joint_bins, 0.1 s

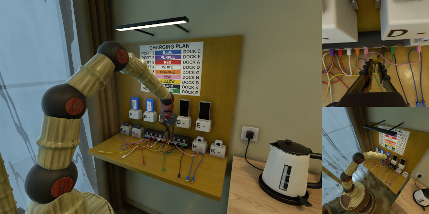R joints 10 17 25 84 3 43 -10, 681 -108 92, 19 0 -98, -3 -100 0, 15. Torso joints 98. Base. Camera -181 -457 552, 87 42 -26, 43 -90 0

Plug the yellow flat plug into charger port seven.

128 132 129 126 128 125 128 1 128 128 128 128
